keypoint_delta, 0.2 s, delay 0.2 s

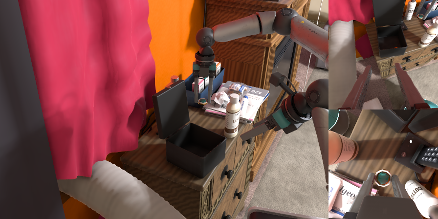R 134 688 1183, -1 99 -14, -99 0 11, 36. L 219 553 785, -47 73 49, 68 -4 73, 48. Camera 798, -1 53 85, 100 1 0

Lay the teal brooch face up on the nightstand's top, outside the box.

R499580505491500501507499499 L500500500
